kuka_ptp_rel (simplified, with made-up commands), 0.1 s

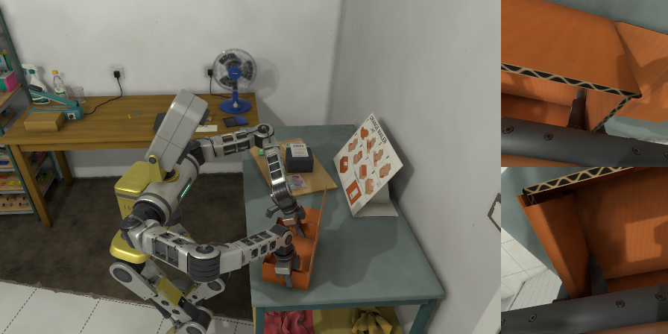R joints 103 25 -112 88 -88 69 -119, 526 -107 25, 21 -1 -98, -1 100 -1, 15. L joints 100 34 -109 102 -110 66 -106, 525 130 24, 43 0 -90, -1 100 0, 3. Torso joints 273. Base. Camera 633 -968 1131, -22 78 -59, 96 28 0

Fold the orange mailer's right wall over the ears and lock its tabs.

R: GRIP(0.8)
L: GRIP(0.5)
